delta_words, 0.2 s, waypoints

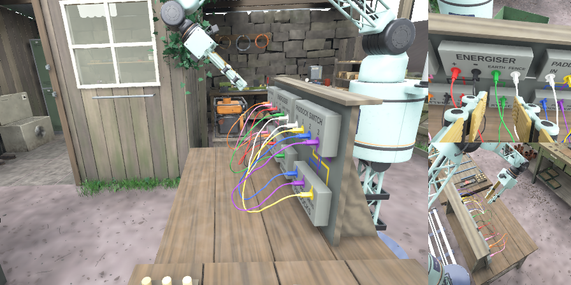R 95 82 966, 70 71 -7, -10 0 -99, 44. Camera 494, -1 32 95, 100 4 0

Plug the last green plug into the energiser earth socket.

R left 35 up 37 away 2 tipaway 1 cw 2 tipleft 6
